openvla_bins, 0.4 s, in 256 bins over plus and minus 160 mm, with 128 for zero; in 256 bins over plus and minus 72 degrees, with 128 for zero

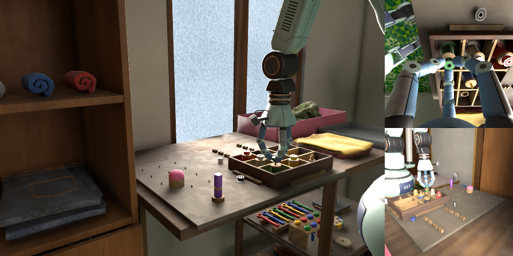R 236 79 869, 2 97 24, -6 -23 97, 15, tips 0 -16 146, 14 8 146, -13 7 146. Base. Camera 366, -2 -97 -23

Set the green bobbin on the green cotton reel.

128 136 129 127 128 129 0 128 128 128 127 129 128 128 128 128 128 128 128
